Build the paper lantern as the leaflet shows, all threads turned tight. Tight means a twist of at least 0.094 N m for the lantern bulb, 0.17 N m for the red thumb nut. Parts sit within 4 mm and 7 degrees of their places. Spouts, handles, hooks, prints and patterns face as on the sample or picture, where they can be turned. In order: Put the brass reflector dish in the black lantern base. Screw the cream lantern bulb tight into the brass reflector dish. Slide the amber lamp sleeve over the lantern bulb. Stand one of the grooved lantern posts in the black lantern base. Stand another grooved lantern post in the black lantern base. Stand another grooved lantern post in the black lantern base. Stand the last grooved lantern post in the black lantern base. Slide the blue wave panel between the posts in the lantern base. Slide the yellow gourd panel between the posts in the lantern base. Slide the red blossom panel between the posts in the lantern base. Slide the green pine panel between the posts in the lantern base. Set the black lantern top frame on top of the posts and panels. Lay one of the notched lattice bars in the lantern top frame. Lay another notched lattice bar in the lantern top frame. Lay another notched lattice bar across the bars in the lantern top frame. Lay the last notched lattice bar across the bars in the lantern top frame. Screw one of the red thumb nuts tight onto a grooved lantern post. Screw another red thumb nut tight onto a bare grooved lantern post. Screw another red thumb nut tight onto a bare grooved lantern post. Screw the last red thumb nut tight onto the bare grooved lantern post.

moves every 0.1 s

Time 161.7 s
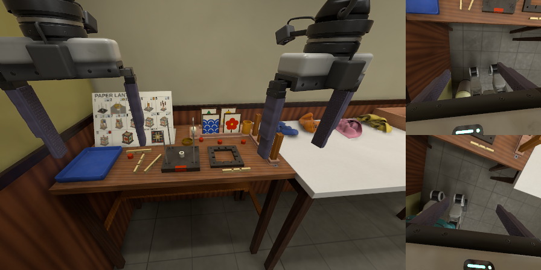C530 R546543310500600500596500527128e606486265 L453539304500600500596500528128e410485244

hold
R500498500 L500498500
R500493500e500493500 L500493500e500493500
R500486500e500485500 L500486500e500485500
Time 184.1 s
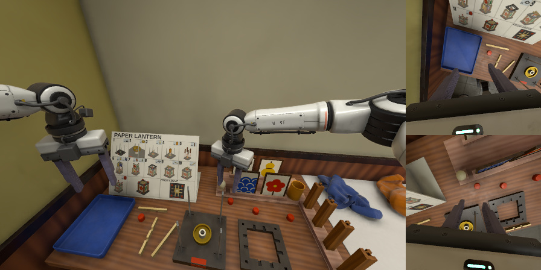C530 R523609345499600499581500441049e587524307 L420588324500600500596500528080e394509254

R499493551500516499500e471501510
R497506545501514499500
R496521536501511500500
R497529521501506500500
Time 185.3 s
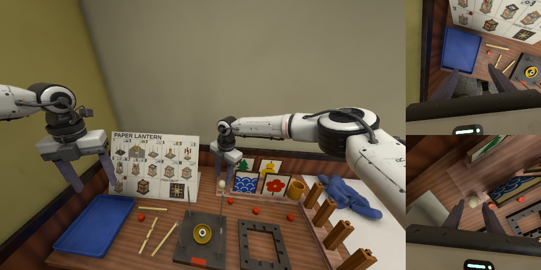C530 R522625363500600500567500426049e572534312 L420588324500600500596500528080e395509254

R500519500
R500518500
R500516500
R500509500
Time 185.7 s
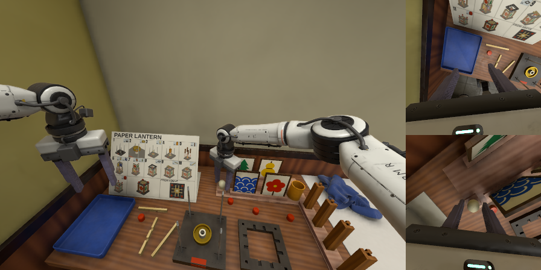C530 R522632363500600500567500426049e571539313 L420588324500600500596500528080e395509254

hold
hold
R500500500500500500497
hold
hold
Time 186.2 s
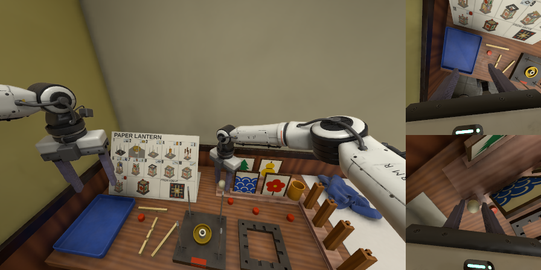C530 R522632363500600500567500426046e571539313 L420588324500600500596500528080e395509254

R500499500500500500497
hold
R500500500500500500497
hold
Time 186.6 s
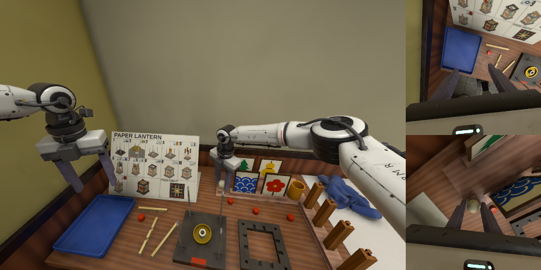C530 R522632363500600500567500426040e571539313 L420588324500600500596500528080e395509254

R500500500500500500497
hold
R500500500500500500497
hold
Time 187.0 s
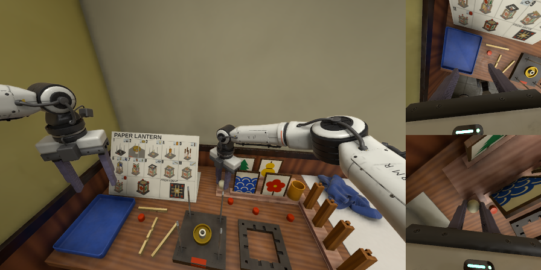C530 R522632363500600500567500426034e571539313 L420588324500600500596500528080e395509254

R500500500500500500497
hold
R500500500500500500497
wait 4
R499489500
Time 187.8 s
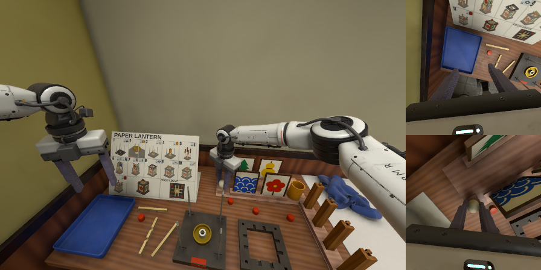C530 R522632363500600500567500426030e571539313 L420588324500600500596500528080e395509254

R498478498500498500500
R494479488500486500500
R488487477500472500500e506486498
R484493471500464500500
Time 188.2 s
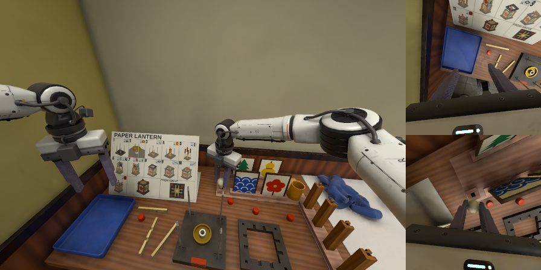C530 R519624358500600500582500443030e573533312 L420588324500600500596500528080e394509254

R483495468500462500500
R483496467500461500500
R482496467499460500500
R482496467499460500500
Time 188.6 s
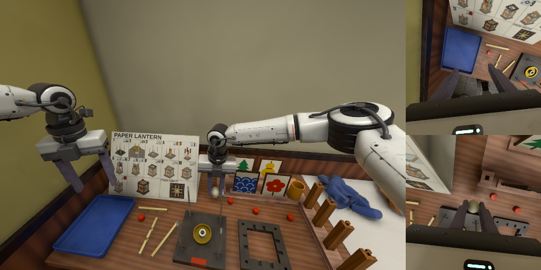C530 R511622344500600500600500500030e575531312 L420588324500600500596500528080e394509254

R482496467500460500500e495493500
R482496467500461500500
R482496467499461500500
R483496467499460500500
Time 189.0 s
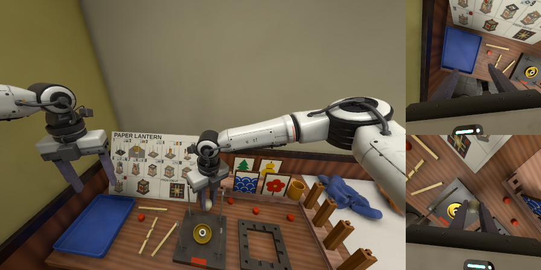C530 R503620329500600500581500558030e572529312 L420588324500600500596500528080e395509254

R483496467500461500500
R484497470500464500500
R485497474499469500500
R492498485499482500500
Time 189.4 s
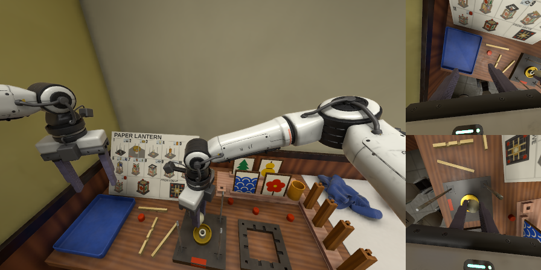C530 R496619316500600500538500592030e568529312 L420588324500600500596500528080e395509254

R498499495499494500500
R500500500
hold
R501501500
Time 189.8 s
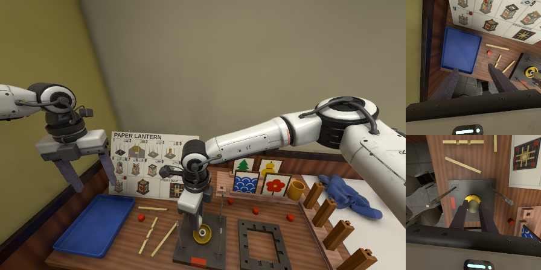C530 R496619314500600499533501594030e567529312 L420588324500600500596500528080e395509254

R505504498e503496499
R510508497e507499499
R510508497501500500500
R507508498
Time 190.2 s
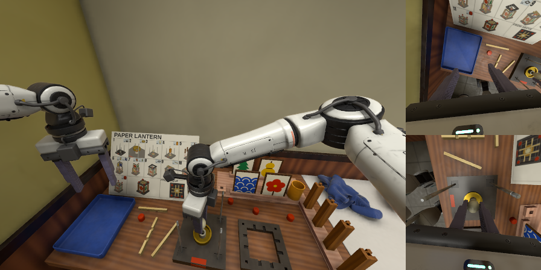C530 R499621313500600500533500594030e570529312 L420587324500600500596500528080e394509254

R503508499
R501508499
hold
R500501500
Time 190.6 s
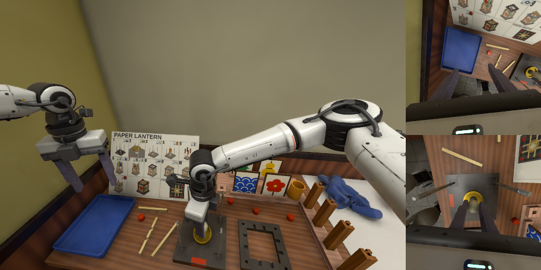C530 R500624313500600500533500594030e570530312 L420587324500600500596500528080e395509254

hold
hold
R500502500
R500504500
R500504500
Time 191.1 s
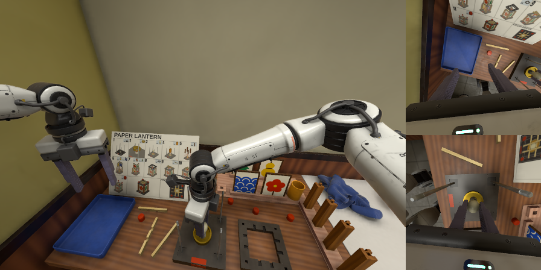C530 R500625313500600500533500594030e570530312 L420587324500600500596500528080e395509254

hold
hold
R500502500
R500502500500504500500
R500502500500523500500
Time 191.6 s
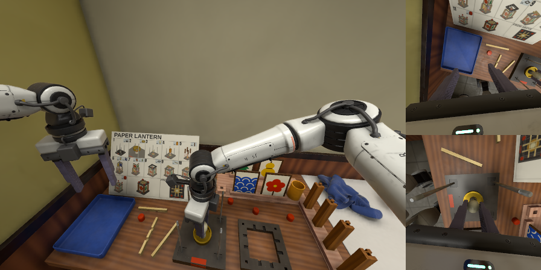C530 R500625313500600500536500593030e570530312 L420588324500600500596500528080e394509254

R500502501500544500500
R500502501500554500500e499498500
R500502501500556500500
R500502501500557500500
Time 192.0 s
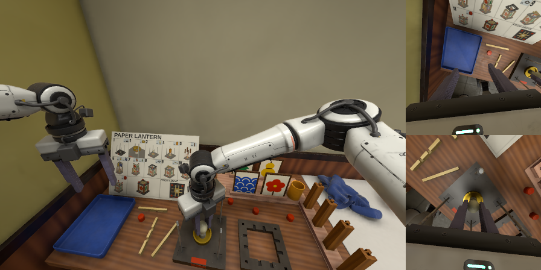C530 R500625313500600500590500544030e570530312 L420588324500600500596500528080e395509254

R500502501500557500500
R500502501500556500500e499498500
R500502501500556500500
R500502501500557500500
